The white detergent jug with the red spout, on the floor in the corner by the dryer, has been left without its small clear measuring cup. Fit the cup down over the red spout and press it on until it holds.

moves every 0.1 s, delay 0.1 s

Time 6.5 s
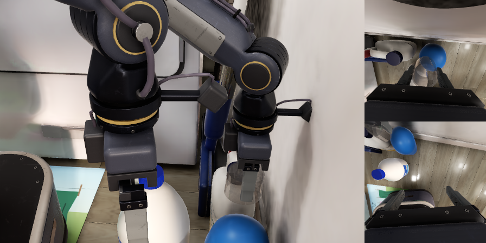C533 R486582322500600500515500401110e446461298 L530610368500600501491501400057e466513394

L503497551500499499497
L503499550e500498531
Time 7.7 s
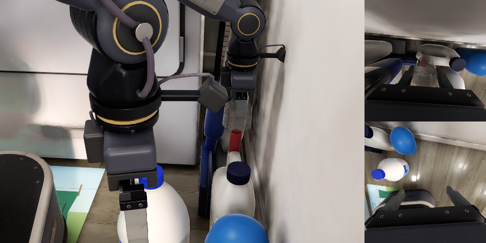C533 R486582322500600500515500401110e446461298 L535613422502600500492500400056e464517424

hold
hold
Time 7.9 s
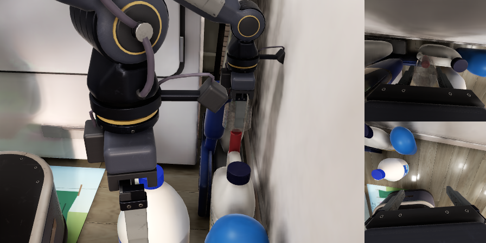C533 R486582322500600500515500401110e446461298 L535613422502600500492500400056e465517424

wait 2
L500508500500500500493
L500517500
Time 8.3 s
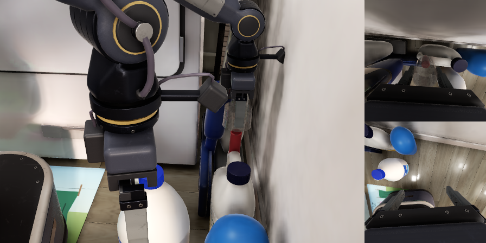C533 R486582322500600500515500401110e446461298 L535613422502600500492500400056e465518424

L500525500
L500529500500500500504
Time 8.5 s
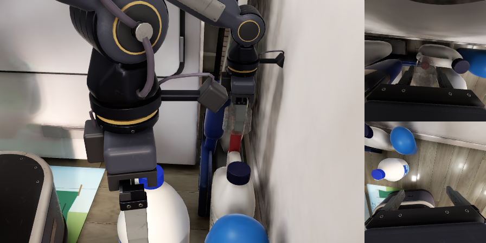C533 R486582322500600500515500401110e446461298 L535618422502600500492500400056e466522423

L499524500
L499517500500500499504
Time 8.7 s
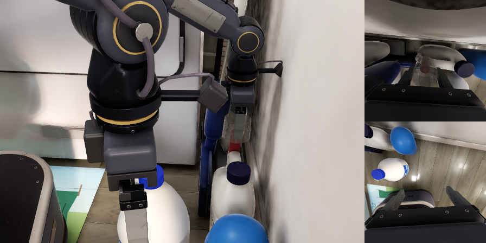C533 R486582322500600500515500401110e446461298 L535624422501600500492500400058e466527423

L500512500500500499504
L500512500500500500504
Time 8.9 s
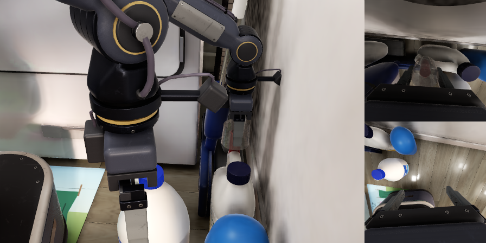C533 R486582322500600500515500401110e446461298 L535627422502600500492500400060e466529423

L500511500500500500504
L499514500500500500504
